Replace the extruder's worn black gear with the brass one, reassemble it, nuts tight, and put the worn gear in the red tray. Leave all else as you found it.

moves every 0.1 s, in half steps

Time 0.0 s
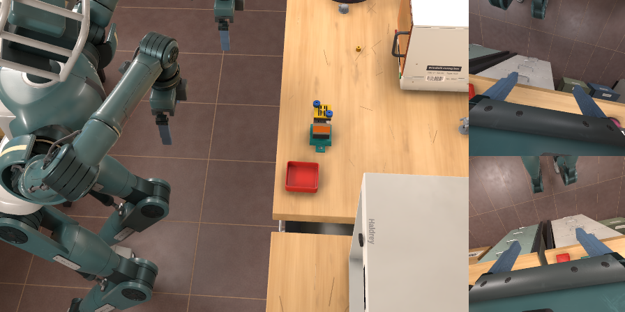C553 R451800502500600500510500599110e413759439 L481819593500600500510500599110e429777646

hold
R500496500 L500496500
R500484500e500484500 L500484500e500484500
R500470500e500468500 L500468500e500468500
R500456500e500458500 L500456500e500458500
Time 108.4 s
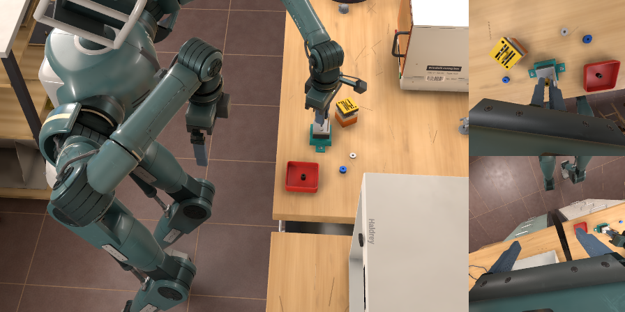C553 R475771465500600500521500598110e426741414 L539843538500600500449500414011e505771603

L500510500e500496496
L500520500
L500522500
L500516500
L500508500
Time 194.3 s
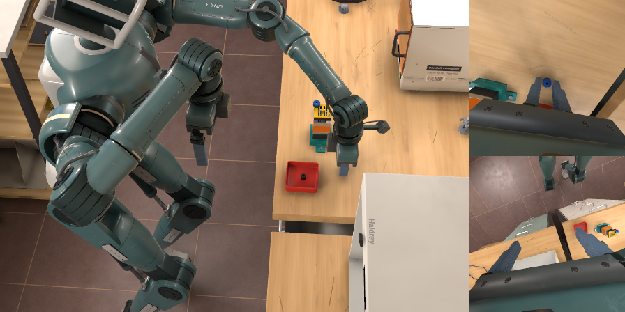C553 R475771465500600500521500598110e426741414 L551859510499600500495500400018e506787568

hold
hold
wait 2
L500482500
L500462502500496500500
L496440510498476500500
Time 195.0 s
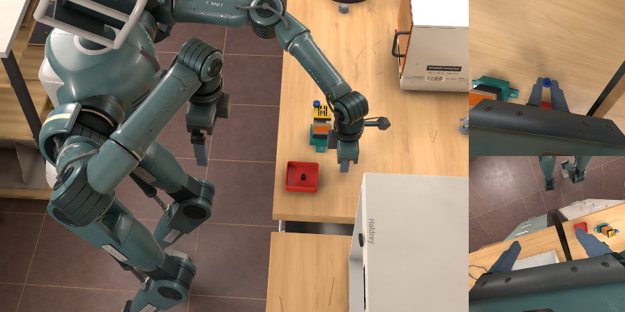C553 R475771465500600500521500598110e426741414 L551855510500600500496500400017e506785569

L491426522498452500500
L488428536500430500500
L484440543500414500500
L484450547500406502500e496448550
L484454547500402502500
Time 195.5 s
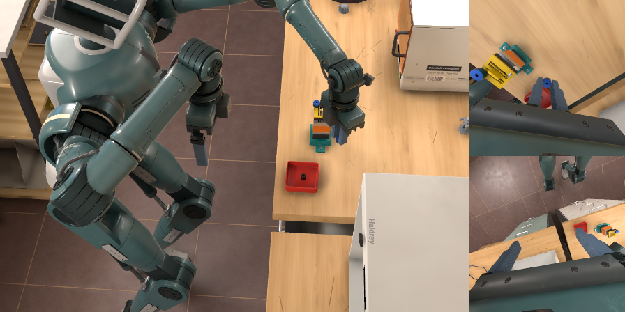C553 R475771465500600500521500598110e426741414 L547838520500600500558499419017e507771582

L484456547500402502500
L482458547500404502500
L484462543500412500500
L486472537502422500500
L491494526500446502500
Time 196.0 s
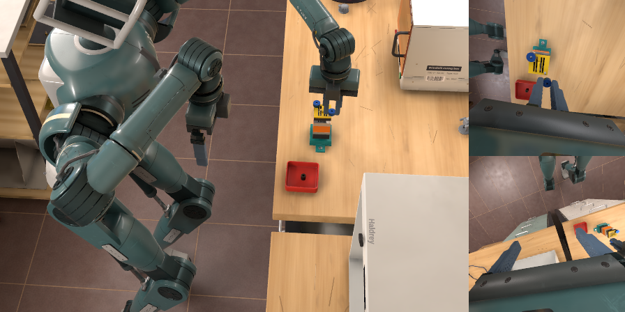C553 R475771465500600500521500598110e426741414 L544828531501600500598499482016e503760594

L495514514500470502500
L498516506500486500500
hold
L500500500500500500500
hold
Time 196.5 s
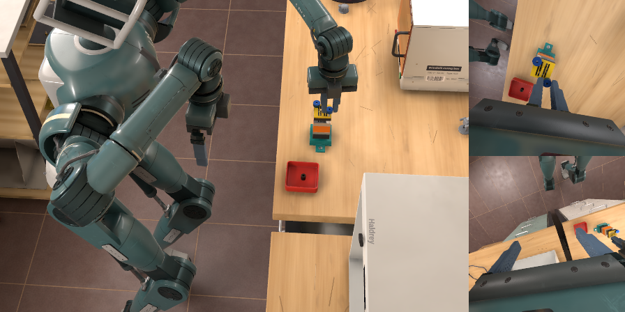C553 R475771465500600500521500598110e426741414 L542829533500600500600500503016e503760596

hold
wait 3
L500506500
L500512498
L500514498
L502510500
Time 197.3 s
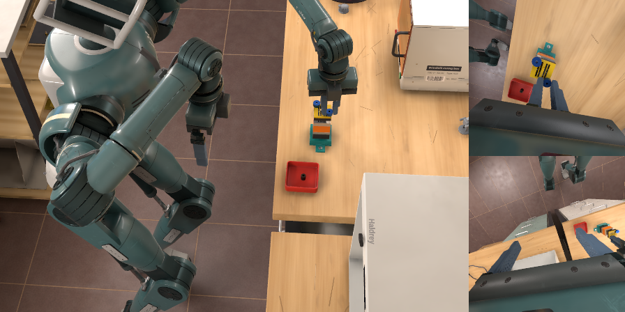C553 R475771465500600500521500598110e426741414 L543831533500600500600500503016e503761596

L500506502
L500502500
hold
hold
L500502500500506500500
L500502500500518500500
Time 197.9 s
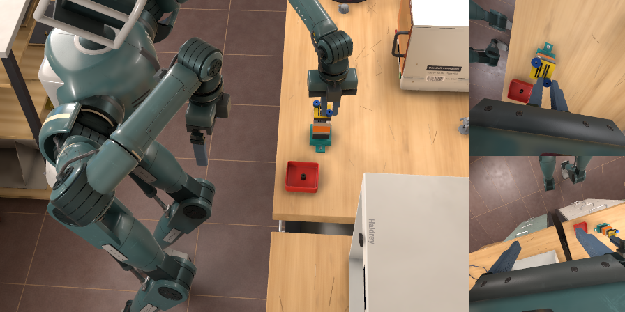C553 R475771465500600500521500598110e426741414 L543832533500600500600500501016e503761596

L500502500500556500500
L500502500500592500500
L500502500500610500500
L500502500500614500500
L500502500500612500500e504512502
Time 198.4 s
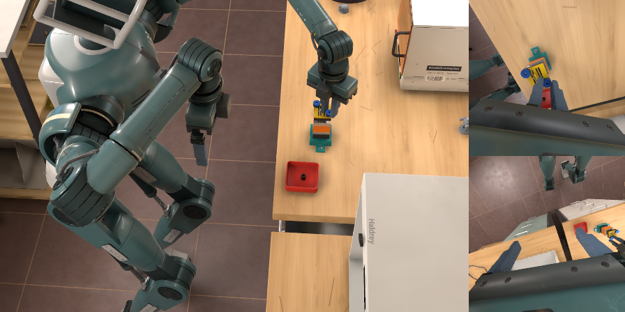C553 R475771465500600500521500598110e426741414 L543832533500600500572500430016e504765597

L500502500500614500500
L500502500500614500500
L500502500500612500500
L500502498500612500500
L500502498500614500500
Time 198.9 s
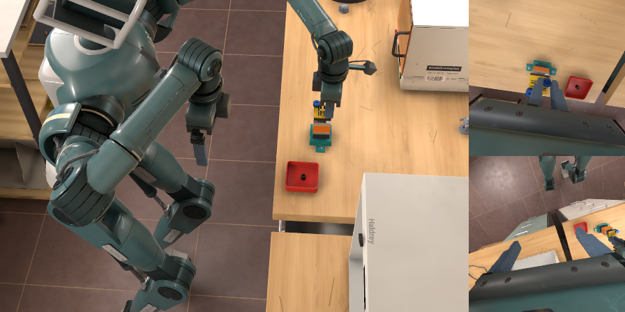C553 R475771465500600500521500598110e426741414 L543832533500600500475500403016e505769598

L500502498500614500500e502508500
L500502498500612500500
L500502498500612500500
L500502498500612500500
L500502498500614500500
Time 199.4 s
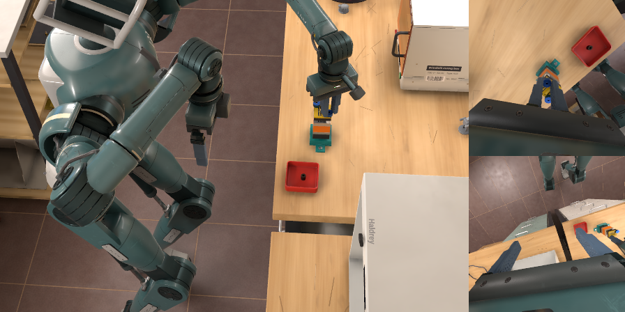C553 R475771465500600500521500598110e426741414 L543832534500600500404500472016e506771599

L500502498500614500500
L500502498500614500500
L500502498500614500500e500504502
L500502498500614500500
L500502498500612500500
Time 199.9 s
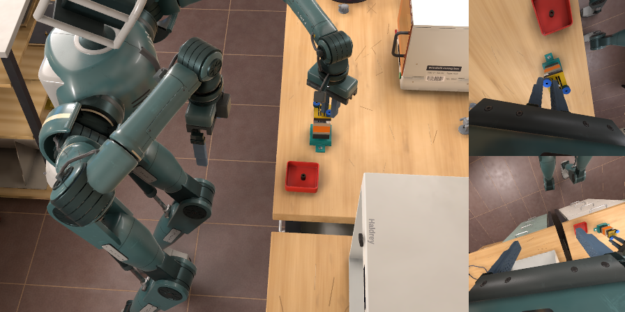C553 R475771465500600500521500598110e426741414 L543832534500600500429500570016e506774599

L500502498500612500500
L500502498500614500500
L500500498500614500500
L500500498500612500500
L500500498500612500500e500500500
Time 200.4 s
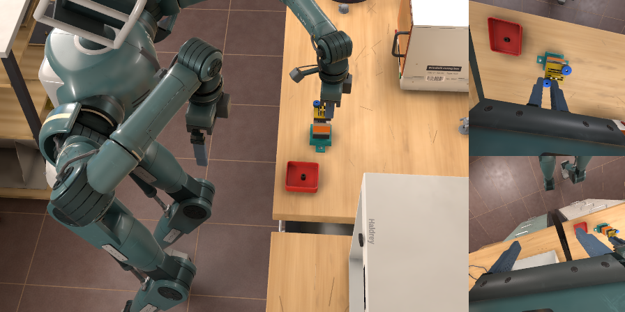C553 R475771465500600500521500598110e426741414 L543832533500600500514500599016e507776600

L500500498500606500500
L500500498500568500500
hold
hold
hold
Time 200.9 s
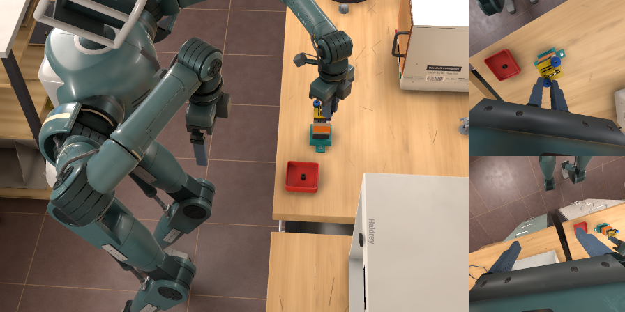C553 R475771465500600500521500598110e426741414 L543832533500600500568500573016e507777600

L500500498500494500510
L500500498500482500506
L500500500500444500500
L500500502500408500500
L500500502500390500500
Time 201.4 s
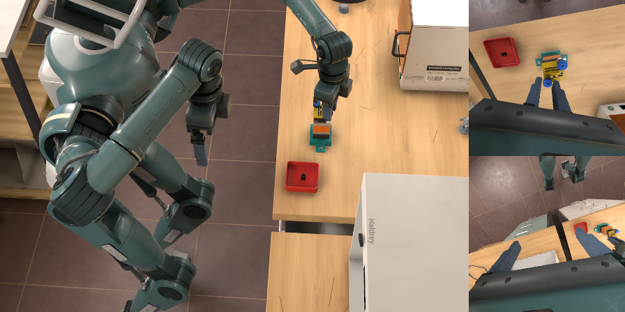C553 R475771465500600500521500598110e426741414 L543832533500600500536500593022e507776600

L500500500500388500500
L500500500500388500500e498488498
L500500500500386500500
L500498500500386500500
L500498500498388500500
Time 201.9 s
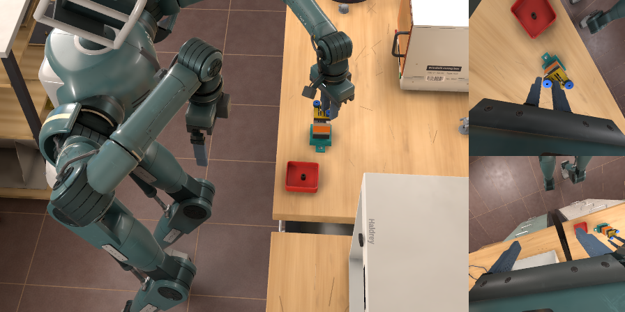C553 R475771465500600500521500598110e426741414 L543832533500600501437500578022e506774599

L500500500498386500500
L500502500500386500500e498488498
L500500500500388500500
L500498500500388500500
L500500502500388500500
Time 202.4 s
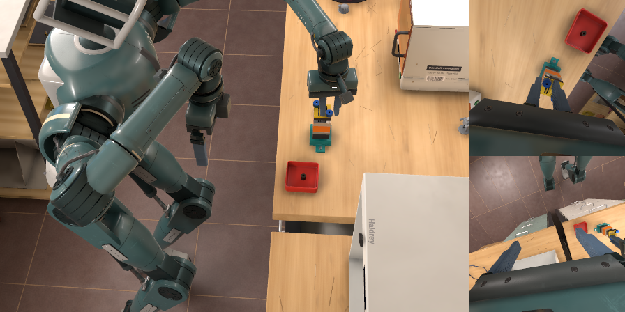C553 R475771465500600500521500598110e426741414 L543832533500600500400500495022e506772599

L500500500500388500500
L500500500500386500500e496486498
L500500500500386500500
L500500500500388500500
L500500500500388500500
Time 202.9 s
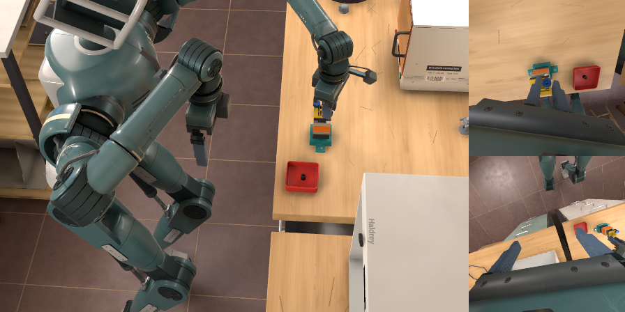C553 R475771465500600500521500598110e426741414 L543832533500600500464500407022e505769598

L500500500500388500500
L500500500500388500500e496482496
L500500500500386500500
L500500500500386498500
L500500500500388500500
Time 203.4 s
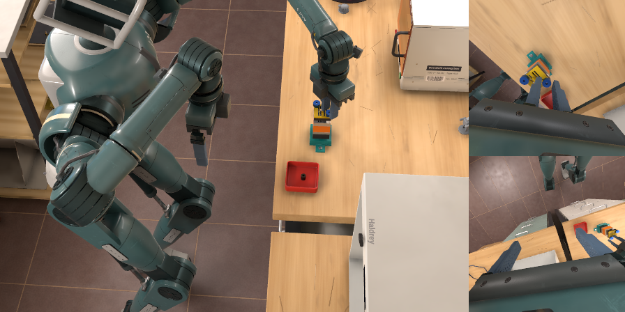C553 R475771465500600500521500598110e426741414 L543832533500600500563500422022e504765597

L500500500500388500500
L500500500500388500500
L500500500500394500500
L500500500500434500500e496486494
L500500500500476500500
